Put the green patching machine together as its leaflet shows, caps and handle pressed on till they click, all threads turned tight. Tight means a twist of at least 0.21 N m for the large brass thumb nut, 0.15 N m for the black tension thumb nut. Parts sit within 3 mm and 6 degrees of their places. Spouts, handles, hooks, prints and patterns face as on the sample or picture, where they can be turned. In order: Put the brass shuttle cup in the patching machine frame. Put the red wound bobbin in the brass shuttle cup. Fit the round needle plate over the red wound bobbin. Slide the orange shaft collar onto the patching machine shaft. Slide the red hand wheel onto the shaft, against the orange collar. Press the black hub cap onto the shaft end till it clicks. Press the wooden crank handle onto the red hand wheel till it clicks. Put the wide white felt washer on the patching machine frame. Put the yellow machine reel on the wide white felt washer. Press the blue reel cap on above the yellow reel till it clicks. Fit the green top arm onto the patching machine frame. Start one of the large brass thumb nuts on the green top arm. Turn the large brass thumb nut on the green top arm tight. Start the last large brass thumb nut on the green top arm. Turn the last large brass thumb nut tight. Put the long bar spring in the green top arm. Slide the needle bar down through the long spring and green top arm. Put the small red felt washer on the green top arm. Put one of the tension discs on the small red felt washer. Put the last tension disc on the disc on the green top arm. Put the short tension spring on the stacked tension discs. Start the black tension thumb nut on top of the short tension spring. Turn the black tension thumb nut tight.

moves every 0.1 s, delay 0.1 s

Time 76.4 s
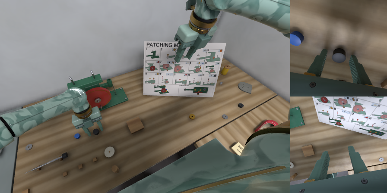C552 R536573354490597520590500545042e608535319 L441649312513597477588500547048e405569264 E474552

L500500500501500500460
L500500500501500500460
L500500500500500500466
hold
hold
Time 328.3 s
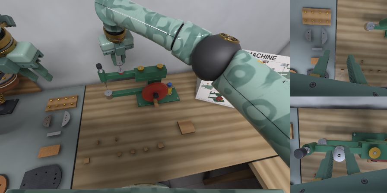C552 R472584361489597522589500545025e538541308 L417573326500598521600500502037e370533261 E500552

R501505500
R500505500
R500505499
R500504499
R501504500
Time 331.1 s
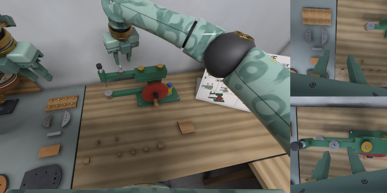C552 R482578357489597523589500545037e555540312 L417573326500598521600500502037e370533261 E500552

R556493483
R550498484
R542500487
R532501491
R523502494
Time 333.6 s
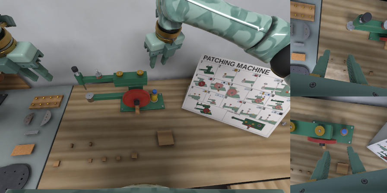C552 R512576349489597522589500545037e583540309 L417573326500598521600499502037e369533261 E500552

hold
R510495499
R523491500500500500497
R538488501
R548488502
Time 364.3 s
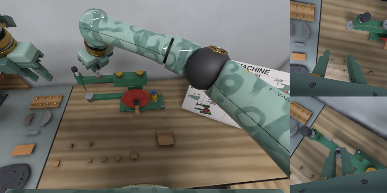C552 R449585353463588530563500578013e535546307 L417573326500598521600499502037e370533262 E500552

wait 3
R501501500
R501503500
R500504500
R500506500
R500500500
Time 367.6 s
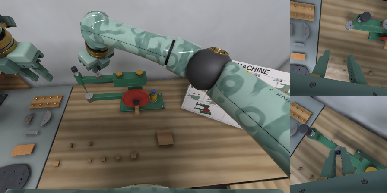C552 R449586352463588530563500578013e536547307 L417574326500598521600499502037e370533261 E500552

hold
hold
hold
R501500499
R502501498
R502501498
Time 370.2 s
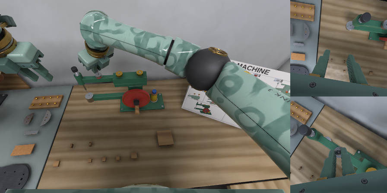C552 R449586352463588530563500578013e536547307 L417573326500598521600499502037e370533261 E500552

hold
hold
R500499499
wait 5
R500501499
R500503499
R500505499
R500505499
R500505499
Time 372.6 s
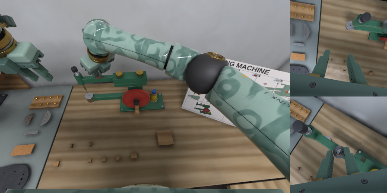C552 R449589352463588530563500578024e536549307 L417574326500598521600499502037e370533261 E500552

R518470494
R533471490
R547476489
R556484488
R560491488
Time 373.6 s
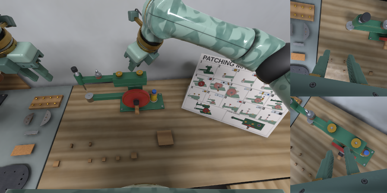C552 R493576344463588531563500578024e581546310 L417573326500598521600499502037e369533261 E500552

R513502497
hold
hold
hold
B499500495
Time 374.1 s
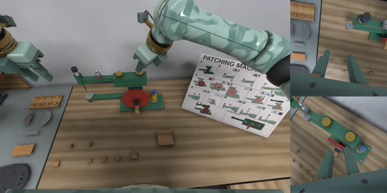C552 R496576344463588530563500578024e585546309 L417574326500598521600499502037e370533261 E500552

B494502481
B489504463
B485505451
R500498498500500500500 B485505449
B488504458
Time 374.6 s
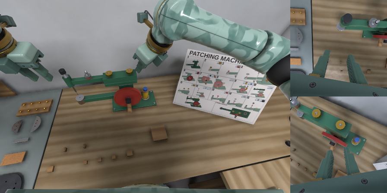C552 R496576344463588530563500578024e584546309 L417573326500598522600499502037e369533262 E500552

B493502475
R499501501
hold
hold
hold
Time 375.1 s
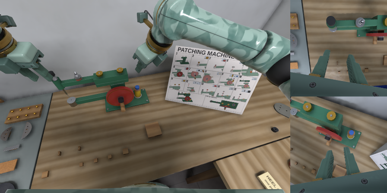C552 R496576344463588530563500578024e584546309 L417574326500598521600499502037e370533261 E500552

R502500499
R511503497
R523507495500500500521
R538511493500499499500
R549515491499498498500
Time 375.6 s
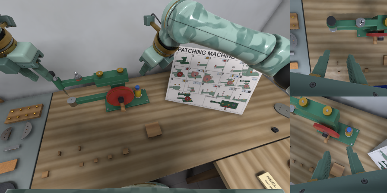C552 R505579342463588530562499578045e593548305 L417574326500598521600499502037e370533261 E500552

R557517489498497496500
R560519489498496495500
R561520488498496494500
R562521488497496494500
R562521488497495494500
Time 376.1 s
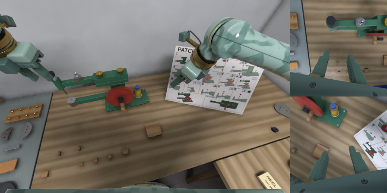C552 R536589337469592525557497582045e616552289 L417573326500598521600499502037e370533261 E500552

R562520488497495494500
R562520488497495493500
R561521488497495493500
R561521488497495494500
R561521488497495495500
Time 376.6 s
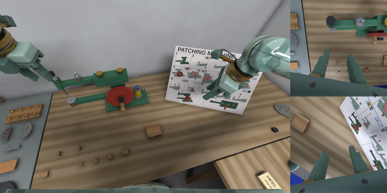C552 R568600332477596518548495587045e632551269 L417573326500598521600499502037e370533261 E500552

R561521488497495494500
R561521488497495494500
R560521488497495494500
R560522488497495494500
R561523488497495494500
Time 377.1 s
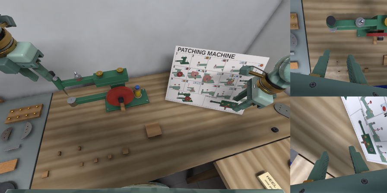C552 R601612327485598511540495592045e638547254 L417573326500598521600499502037e370533261 E500552

R560523489497495495500
R559523489497495495500
R560523488497495494500
R559524488497495494500
R558525489497494495500
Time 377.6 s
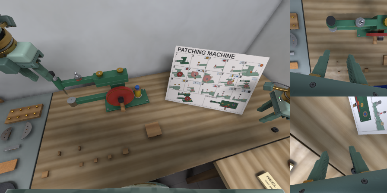C552 R633625321493600505531498595045e639547249 L417573326500598521600499502037e370533261 E500552

R556527490497495495500
R554527491497496496500
R546527492498497497500
R537526493
R524523496500499498500
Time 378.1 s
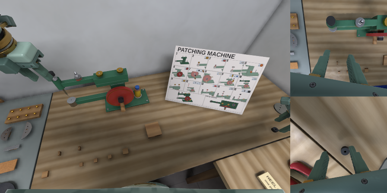C552 R659640317498600500524501597045e637554254 L417573326500598521600499502037e369533261 E500552

R513518499
R505510500
R501503500
hold
hold
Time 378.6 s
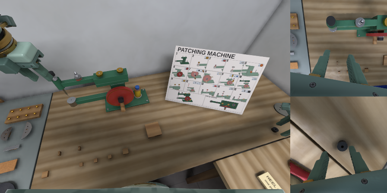C552 R662645316499600500524500597045e635558257 L417573326500598521600499502037e370533261 E500552

hold
hold
hold
R499500501
hold
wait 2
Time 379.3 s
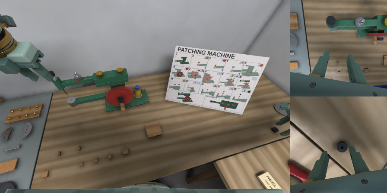C552 R662645317499600500524500597045e635558257 L417573326500598521600499502037e370533261 E500552

R500503503
R500508507
R500512506
R500513503
R500511501
R500508500
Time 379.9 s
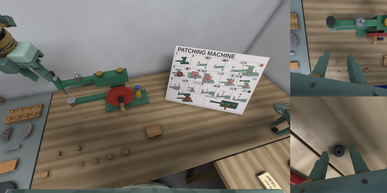C552 R662650319499600500524500597045e632562261 L417573326500598521600499502037e370533261 E500552

R500505500
hold
hold
R500499500500500500460
R500499500500500500460
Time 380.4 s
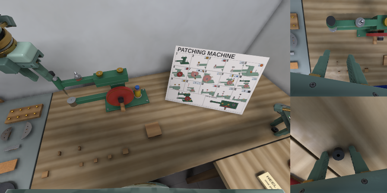C552 R662652319499600500524500597045e632563262 L417573326500598521600499502037e370533261 E500552

R500499500500500500460
R500499499500500500490
R500499499500500500490
R500500500500500500490
R500500500
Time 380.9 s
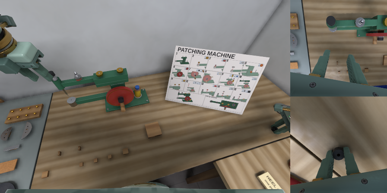C552 R662651319499600500524500597023e632563262 L417573326500598521600499502037e370533261 E500552

hold
hold
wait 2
R496489501
R490477502
R477470504
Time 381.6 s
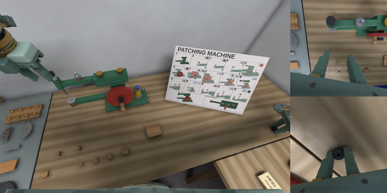C552 R661649319500600500524500597023e634560259 L417573326500598521600499502037e369533261 E500552

R462469507
R449471510
R443475512e503487497
R440478513e501490503
R439480513e498497509
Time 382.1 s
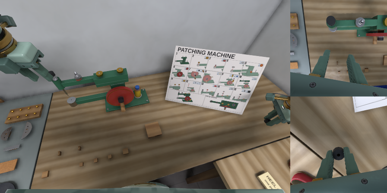C552 R638634324500600500524500597023e637552256 L417574326500598521600499502037e370533262 E500552

R438482513
R438483513
R438484513
R438485513
R439486513
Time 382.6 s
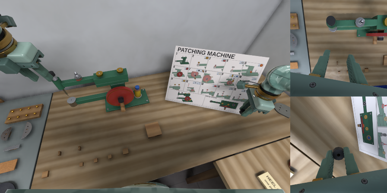C552 R606624330500600500524500597023e633555265 L417574326500598521600499502037e370533262 E500552

R441488512
R447489511
R454491510
R466493507
R476496504
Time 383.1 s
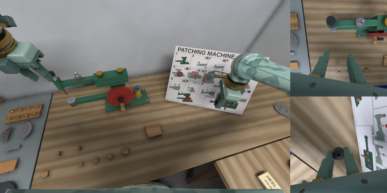C552 R578619335500600500524500597023e624558279 L417574326500598521600499502037e370533261 E500552

R488498502
hold
hold
hold
R500499500
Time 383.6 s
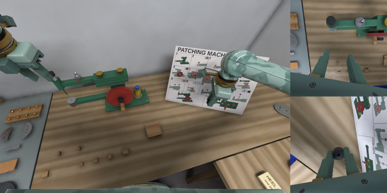C552 R574618336500600500524500597023e622558281 L417574326500598521600499502037e370533261 E500552

R500499500 B501503504
B504510518
B508520536
B511529552
B513535560
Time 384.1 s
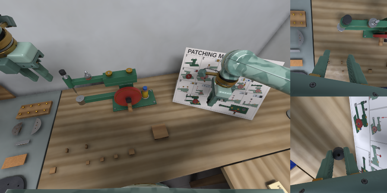C552 R573618336499600500524500597023e621558281 L417573326500598521600500502037e369533261 E500552

B513536562
B512532556
B509524543
B506514526
hold
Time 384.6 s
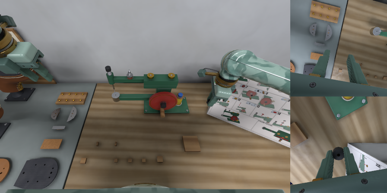C552 R574618336500600500524500597023e623558281 L417574326501598521600499502037e371533261 E500552

hold
hold
hold
hold
hold
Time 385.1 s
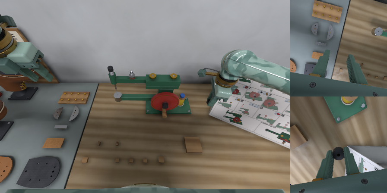C552 R574618336500600500524500597023e622558281 L417574326500598521600499502037e370533261 E500552

hold
R499490500500499500500
R495478501500496500500
R488467502500487500500
R480462504500477500500
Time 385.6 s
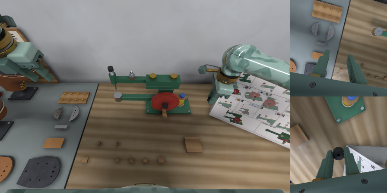C552 R571610336500600500515500599023e622555283 L417574326500598521600499502037e370533261 E500552

R473462506500468500500
R468465507500461500500
R464469508499458501500
R461472509500457501500
R459475509500457501500
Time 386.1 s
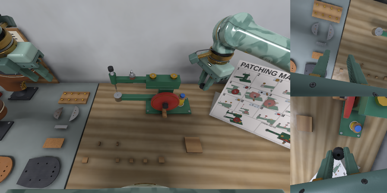C552 R554592340499600500448500585023e611549295 L417574326500598521600499502037e370533261 E500552

R459477508500457500500
R457478509501457500500
R456481509501457501500
R456483509500458501500e458502519
R456484510500458501500e455502517
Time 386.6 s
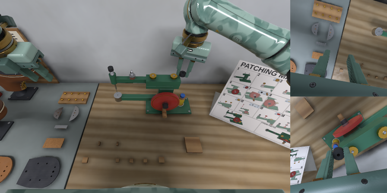C552 R531581344500600499403500523023e590547307 L417574326500598521600499502037e370533262 E500552

R455487510501458501500e456496514
R454488509501457501500e457490511
R454490509501457501500e453492509
R453492510501458501500e450494506
R452495511502458501500e446497503
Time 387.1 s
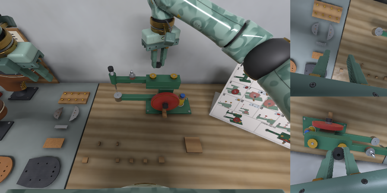C552 R507576349500600499415499447023e565543312 L417574326500598521600499502037e370533262 E500552

R454498511502461501500
R459504509501470501500
R465510507501480500500e458500492
R477514505502489500500e475501494
R489514504
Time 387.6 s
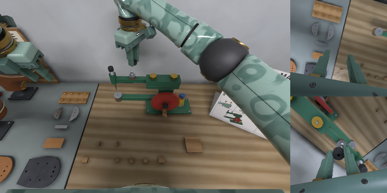C552 R487579353500600499450500413023e542543309 L417574326500598521600499502037e370533262 E500552

R497509502
R500503501500500500500
R500500500500500500500
hold
hold
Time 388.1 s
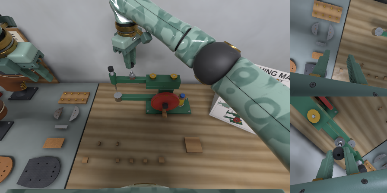C552 R486581353499600500451500413023e540545309 L417574326500598521600499502037e370533262 E500552

R501501499
R501502497
R501502496
R501503497
R500504498
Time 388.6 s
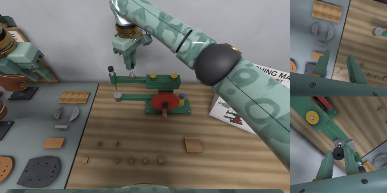C552 R486582352499600500451500413023e542546309 L417574326500598521600499502037e370533261 E500552

R500504499
R500504499
R500504499
R501504500
R501504500
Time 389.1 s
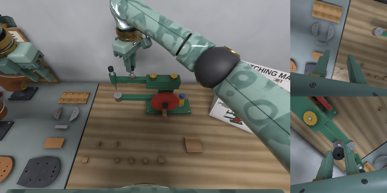C552 R486585352499600500451500413023e542548309 L417574326500598521600499502037e370533261 E500552

R500504500
R500505499
R500505499
R500504500
R500502499
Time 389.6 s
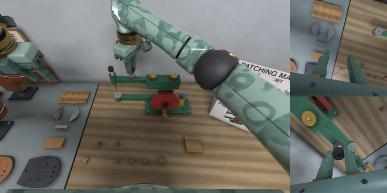C552 R486587352500600500451500413023e542549309 L417574326500598521600499502037e370533262 E500552

R500501499500500500500
hold
R500500500
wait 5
R500500499500522500500
R500500499500544500500
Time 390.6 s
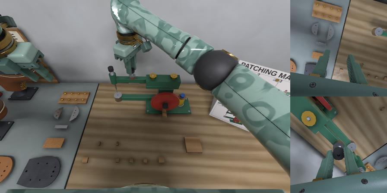C552 R486587352500600500448500414023e542549309 L417574326500598521600499502037e370533262 E500552

R500500499500554500500
R500500499500555500500
R500500499500555500500
R500500499500555500500
R499500499500555500500
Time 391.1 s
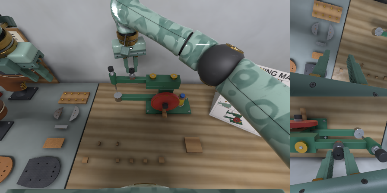C552 R486587352500600500400500496023e544545309 L417574326500598521600499502037e370533261 E500552

R499500499500555500500
R499500499500555500500
R499500499500555500500
R499500499500555500500
R499500499500555500500
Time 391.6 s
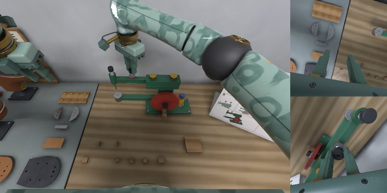C552 R486587352500600501443499582023e545541310 L417574326500598521600499502037e369533262 E500552

R499500499500555500500
R499500499500555500500
R499500500500555500500e501487499
R499500500500555500500
R499500500500555500500
